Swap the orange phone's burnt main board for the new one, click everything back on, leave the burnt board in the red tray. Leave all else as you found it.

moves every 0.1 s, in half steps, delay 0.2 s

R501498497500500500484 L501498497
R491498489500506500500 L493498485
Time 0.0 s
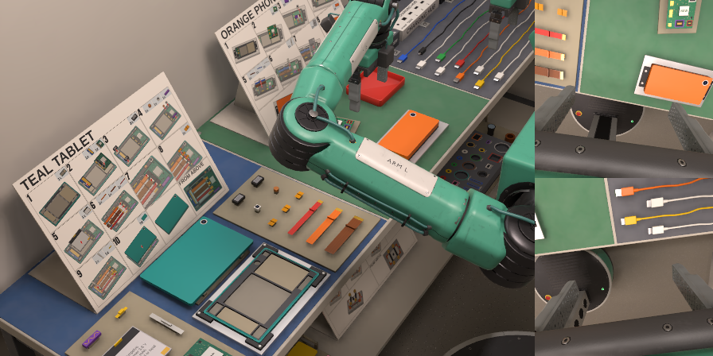C542 R627783692500600499554501584110e720730685 L545772625500600500555500584110e508729539

R474498476500514500500 L480498467
R452498459500528500500 L462500441
R432496445501542502500e429416499 L446500418
R421498435501552502500e410394487 L436498406
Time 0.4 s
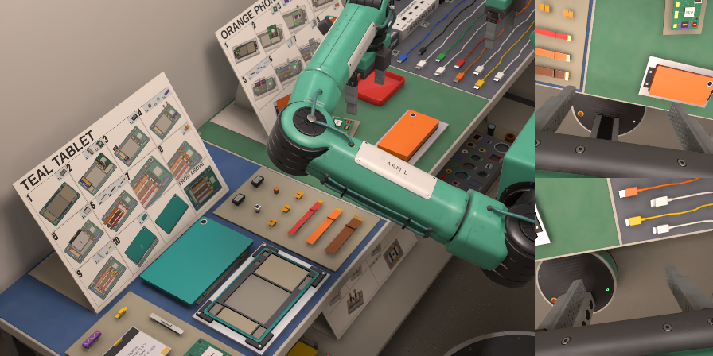C542 R624783690500600499560501580094e718728685 L542772621500600500555500584110e507729536

R419498432501556502500 L435498404
R419500432499558503500 L439498406e485516402
R418498435499558503500 L440498408e491514400
R418498435499560503500e392448488 L439498406
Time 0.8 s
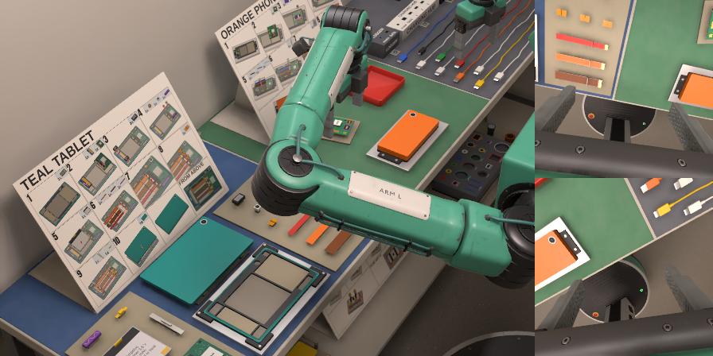C542 R607783677500600500585500552094e700708683 L528772602500600500555500584110e501733516

R418498435499560503500e397480508 L436500406
R419500437499558503500e398498517 L437500407
R419502437499558503500e396502514 L437498407
R426520440499560503500e395514517 L446498418
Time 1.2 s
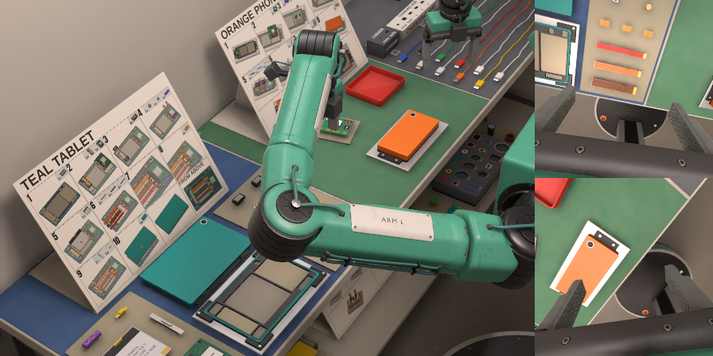C542 R590783664500600500599500512094e678695680 L515772583500600500555500584110e500736495

R436544448499560503500e396528521 L459498436
R452570463499558503500e406544531 L477498462
R469588476498554501500e422560540 L492498486
R486584488498546501500e442564540 L502498499
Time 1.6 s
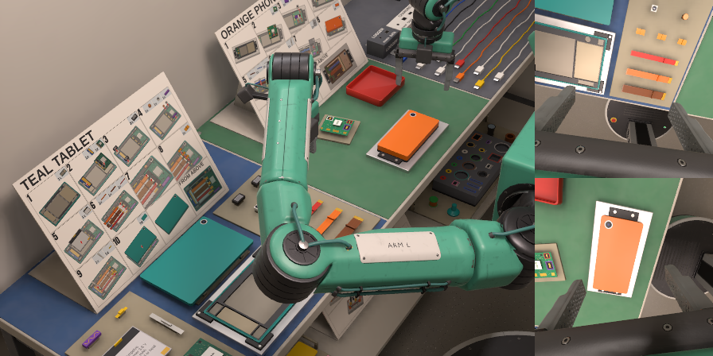C542 R575790652500600501595500470094e657697684 L504772568500600500555500584110e502741478

R493566497499534503500e464558533
R499538498499520503500e481538523
R502516499e491518512
R503502501501502502500e498506504
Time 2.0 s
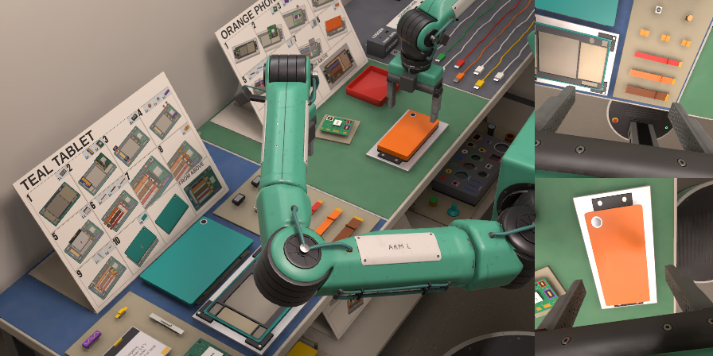C542 R572806650500600500582500443094e644709691 L503772567500600500555500584110e503741476

hold
hold
R502498499
hold
hold
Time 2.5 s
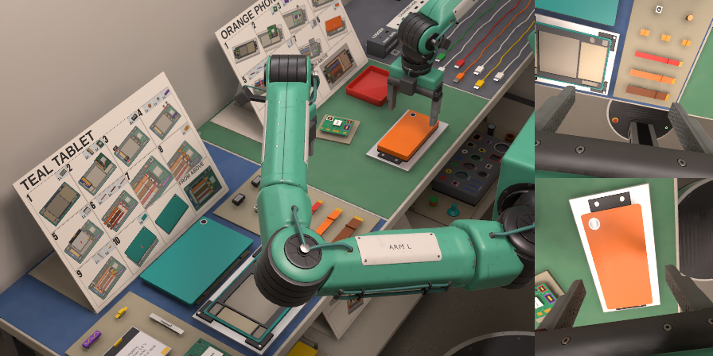C542 R572807650500600500581500441094e644711693 L503772567500600500555500584110e503741476

R503498498 L504496500
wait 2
L502498499
hold
R503498501
R505498504 B500501501
R507498508 B500502502
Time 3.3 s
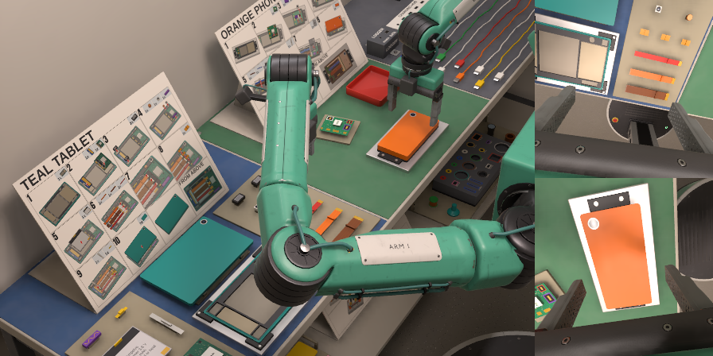C542 R572807650500600500581500441094e644711692 L503772567500600500555500584110e503741476

R511498510500502500500 B499504504
R514498515 B499506505
R517498520500502500500 B498507506
R519498524500504500500 B498509507
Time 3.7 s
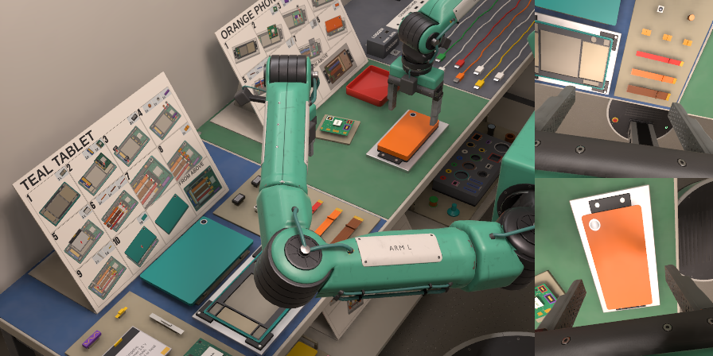C542 R572807650500600500581500441094e645711692 L503772565500600500554500584110e503741473

R522498529500504500500 B498510509
R524498532500504500500 B498511510
R525498534502504499500 B498512512
R530498538502506499500 B497514512
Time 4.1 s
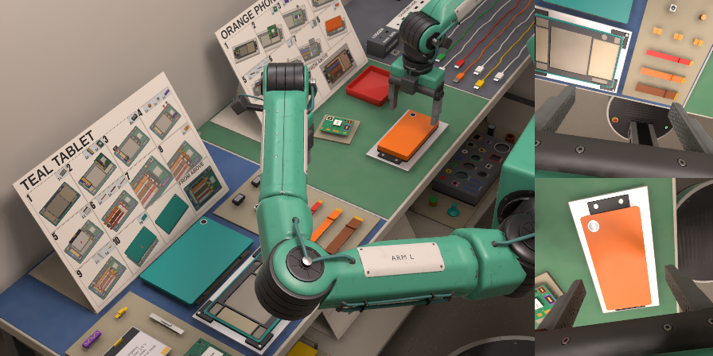C542 R572807651500600500581500441094e647713691 L501772559499600500553500585110e503741468

R533498539500506500500 B497515513
R534498540500506500500e554528519 B497515514
R536498544e553528517 B497516515
R535500547500506500500e553526515 B497516514
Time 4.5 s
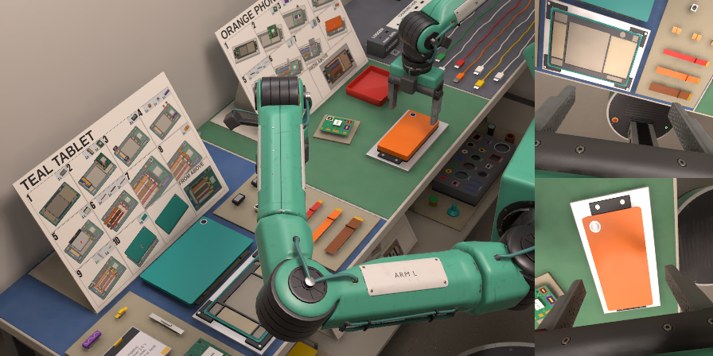C542 R572807651500600500581500441094e649716689 L499772549500600500550500587110e504741458

R535498547500506500500e555528514 B497517514
R535498547503506501500 B496517515
R538498547502506499500 B496517516
R537498545502506499500 B497516515
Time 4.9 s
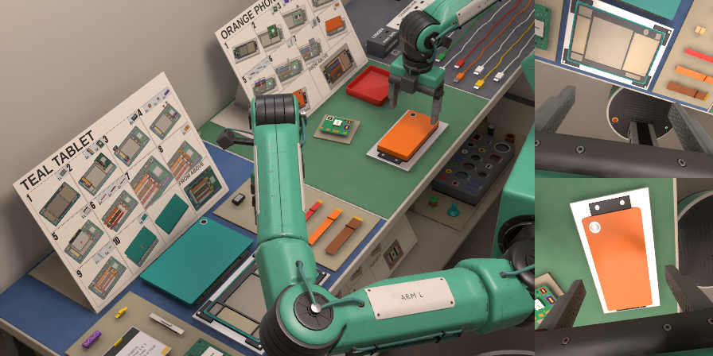C542 R572807651500600500581500442094e655724685 L496772535500600500545500589110e506741443

R535498547500506500500 B497516515
R534500545500506500500 B497516514
R533498543500506500500 B497516514
R531496540502506499500 B497515513
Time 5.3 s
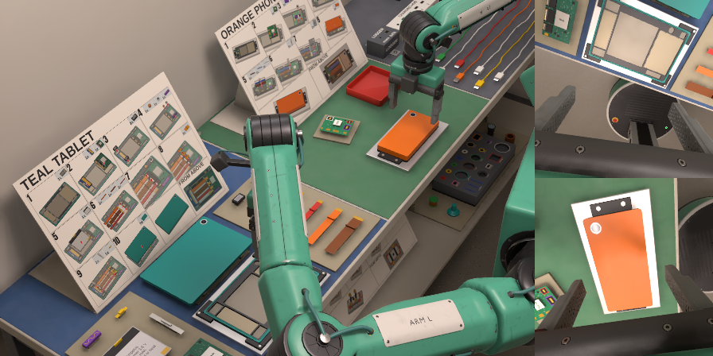C542 R573807651500600500581500442094e659732682 L495772521500600500541500591110e508741430

R529498536502506499500 B497513512
R528498535e536546506 B497512511
R527500533500504500500 B498511510
R522498529500504500500 B498510509
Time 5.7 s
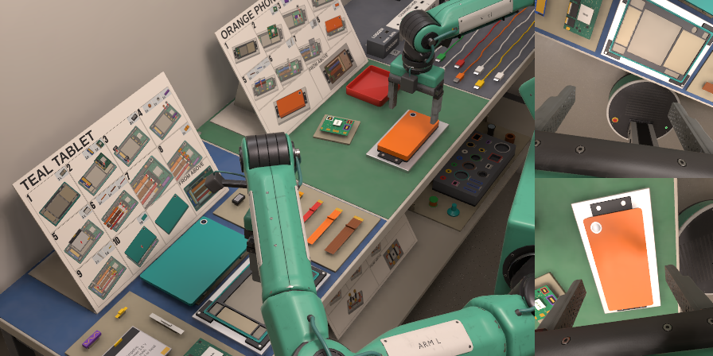C542 R573807651500600500581500441094e661741678 L494772510500600500538500593110e511741420

R519498524 B498509508
R516498518502502499500 B499508507
R514498515 B499506505
R509498511502502499500 B499504504
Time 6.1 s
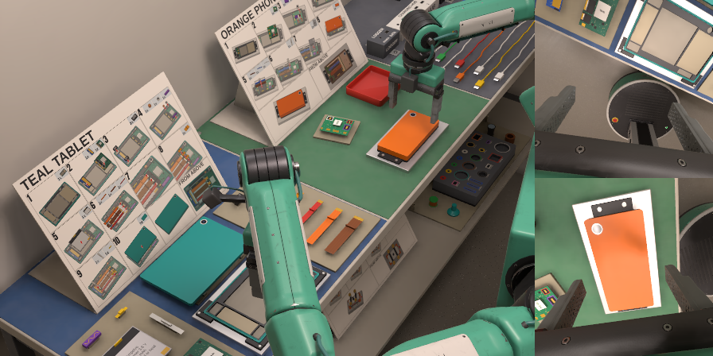C542 R573807651500600500581500442094e663748676 L493772503500600500536500593110e512741414

R509500506500502500500
hold
hold
hold
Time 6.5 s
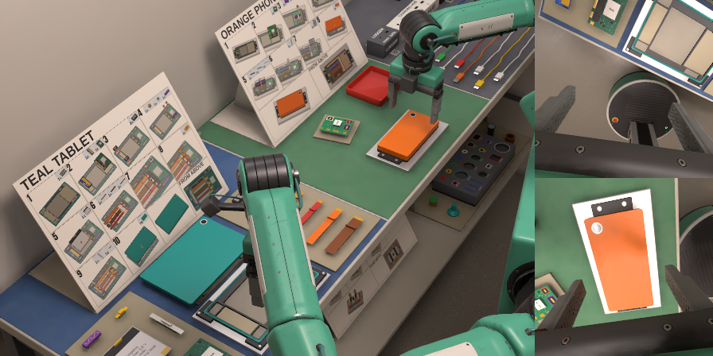C542 R573807651500600500581500441094e663752674 L493772499500600500535500594110e513741411

hold
R501500497
R496508493
R491520489500498500500
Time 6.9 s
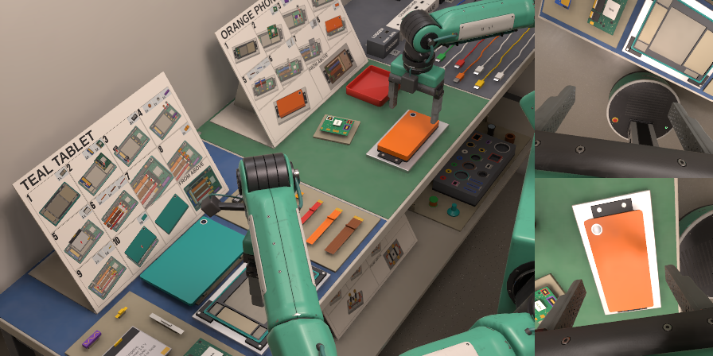C542 R573807651500600500581500441094e663753674 L493772500500600500535500594110e513741411

R494536490
R499546494500498500500
R501544497
R502534499
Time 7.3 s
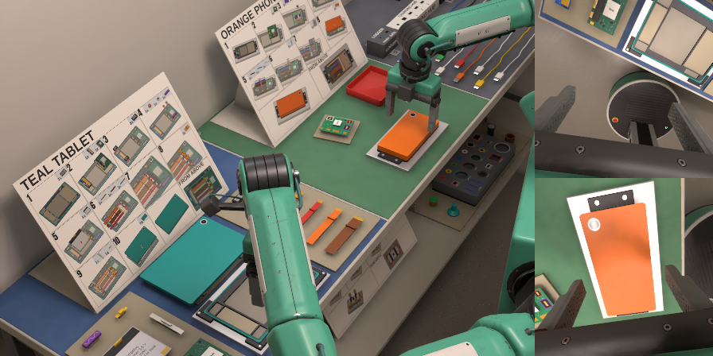C542 R571813650500600500582500442094e661750675 L493772500500600500535500594110e513741411

R502524499
R502516499
hold
hold
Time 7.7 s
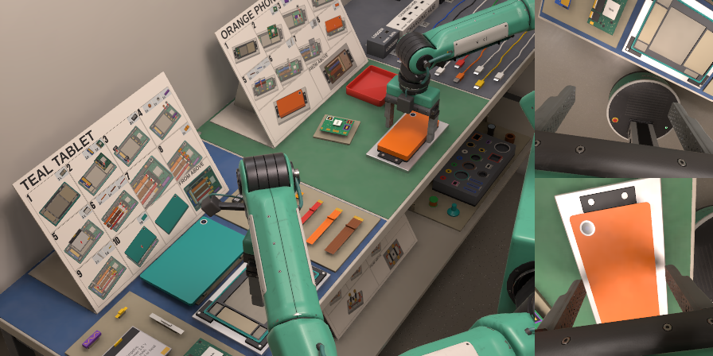C542 R571820650500600500582500442094e659750675 L493772500500600500535500594110e513741411

hold
hold
R502498499500500500460
R502498499500500500460
R502498499500500500460
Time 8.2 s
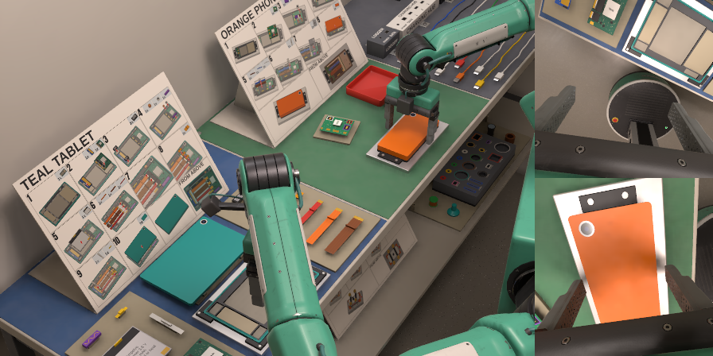C542 R571821650500600500582500442094e659750675 L493772500500600500535500594110e513741411

R502498496500500500490
R502498496500500500490
R503498498500500500490
R503496498
R503492498
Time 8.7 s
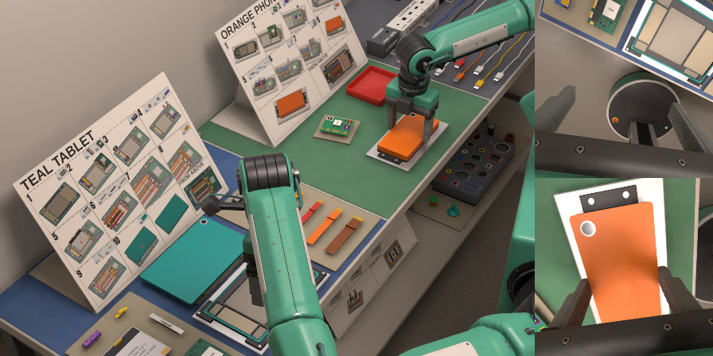C542 R571821650500600500582500442077e659750675 L493772500500600500535500594110e513741411

R503484498
R503476498
R499468494500496500500
R485472479500484500500
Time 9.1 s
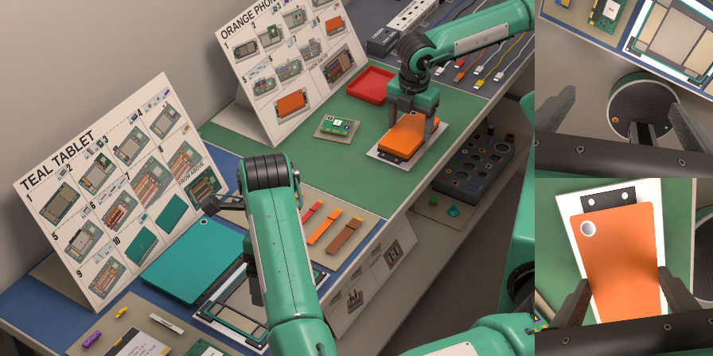C542 R571819650500600500582500442077e660751675 L493772500500600500535500594110e513741411

R469482460500468500500
R457490444500446500500e423426493
R451496438500426500500
R450498437500412500500
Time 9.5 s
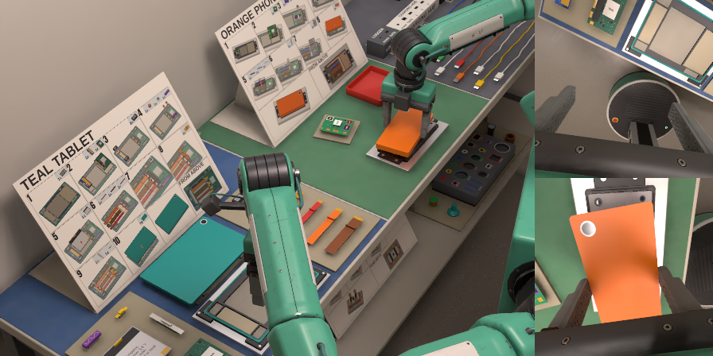C542 R565814643500600500593500462077e651739674 L493772500500600500535500594110e513741411

R450498437498408501500
R449498435498406501500
R450500437500406500500e411474481
R453508437500410500500e411486481
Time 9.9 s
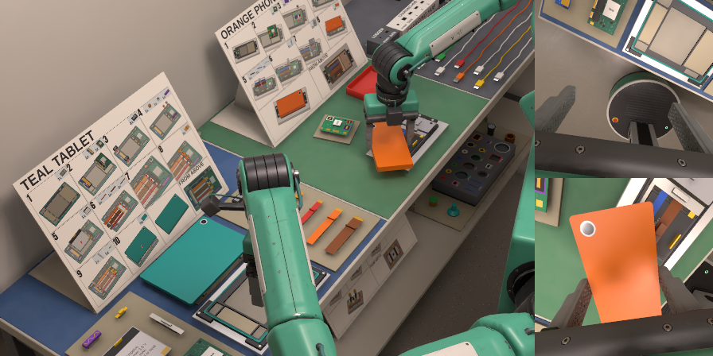C542 R556814632501600500598499518077e637729671 L493772500500600500535500594110e513741411

R455518441498416501500
R466530455498434501500
R478538471498454501500
R492536486500478500500
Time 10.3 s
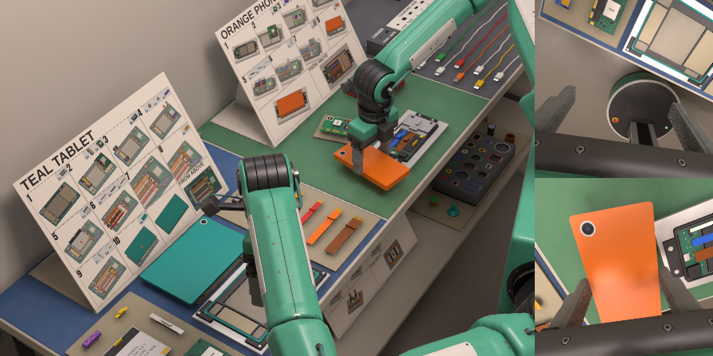C542 R545818619500600500565500576077e615725667 L493772500500600500535500594110e513741411

R498526497501492502500
R503516501
R503510501
hold
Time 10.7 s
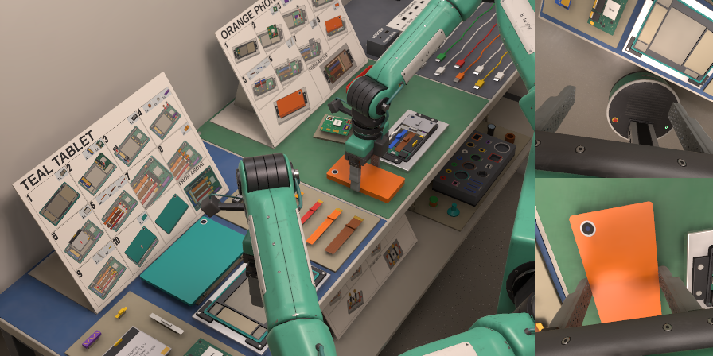C542 R543824617500600500557500582077e611726666 L493772500500600500535500594110e513741411

hold
hold
R502498499500500500500
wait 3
R502498499500500500517
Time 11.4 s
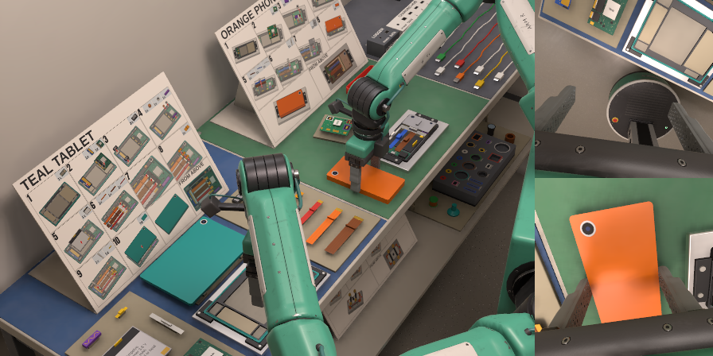C542 R543824617500600499557501582077e611727666 L493772500500600500535500594110e513741411

hold
hold
hold
R503500501
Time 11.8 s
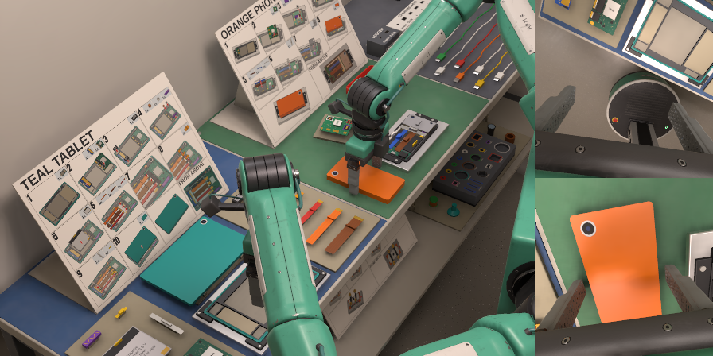C542 R543824617500600499557501582094e611727666 L493772500500600500535500594110e513741411

hold
R503496501502502499500
R502482499
R506468506500506500500
R521456523500520500500
R537456541500538500500
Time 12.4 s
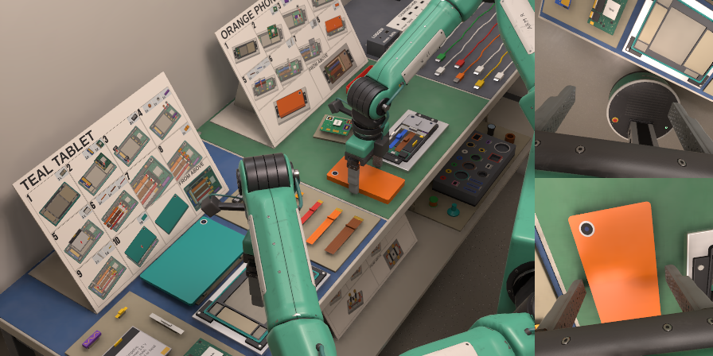C542 R543823617500600500557500582094e611726666 L493772500500600500535500594110e513741411

R551468561501560502500
R561484573500578500460e601530528
R564494578500590500460e606546529
R565498580500594500460
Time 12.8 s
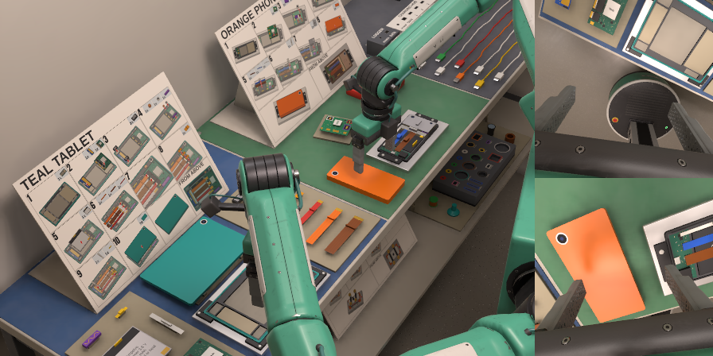C542 R551815627499600500581500558091e631728670 L493772500500600500535500594110e513741411

R564498578500594500460
R564498578500592500464
R565500580502590499500
R560502576502580499500
